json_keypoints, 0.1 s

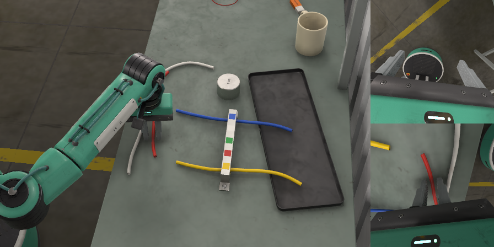R 560 -544 19, 0 0 -100, -81 59 0, 20. L 633 -16 188, 0 0 -100, 0 -100 0, 110. Camera 121 -1349 1107, 36 54 -76, 80 -60 -4
{"right": {"points": [560.3, -544.0, 139.0, 576.5, -555.5, 19.0, 544.4, -532.2, 19.0]}, "left": {"points": [633.0, -16.1, 308.0, 632.7, -80.9, 187.9, 632.7, 49.1, 188.1]}}

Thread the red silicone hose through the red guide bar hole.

{"right": {"points": [560.5, -544.2, 133.0, 576.8, -555.8, 13.1, 544.7, -532.5, 13.0]}, "left": {"points": [632.7, -15.9, 308.1, 632.6, -80.7, 188.0, 632.6, 49.3, 188.1]}}
